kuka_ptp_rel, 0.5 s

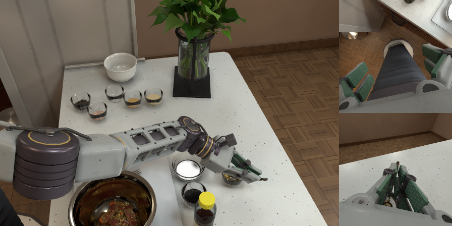R joints 79 76 -109 71 25 -55 -60, 570 -855 81, 29 -82 -50, -95 -21 -21, 6. L joints 107 21 -81 116 -69 96 -83, 349 -49 347, 0 0 -100, 0 -100 0, 112. Torso joints 456. Camera -20 -975 851, 60 41 -69, 56 -83 0

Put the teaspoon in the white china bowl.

R: PTP_REL {A1 2.78, A2 -5.73, A3 3.55, A4 -12.76, A5 23.31, A6 -5.55, A7 -23.48}
R: GRIP(0.0)
L: PTP_REL {A1 0.00, A2 0.07, A3 0.01, A4 0.06, A5 0.01, A6 0.00, A7 0.00}
